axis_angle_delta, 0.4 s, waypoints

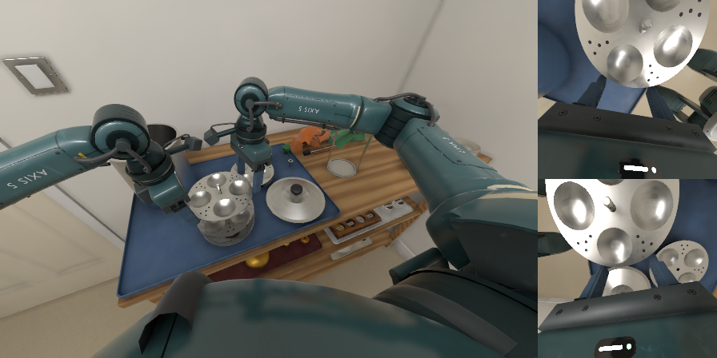R 442 -105 140, -3 13 -99, 97 24 0, 70. L 402 54 139, 3 -12 -99, -97 -25 0, 70. Base. Camera 105 -30 478, 66 -26 -70, -37 -93 0

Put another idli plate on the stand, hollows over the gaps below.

right position: -0.2 0.7 -4.1; rotation: 0.97 0.14 0.20 1.0; gripper: 7.0
left position: 0.1 -0.7 -3.9; rotation: -0.93 -0.35 0.10 1.5; gripper: 7.0
base: 0.0 0.0 0.0
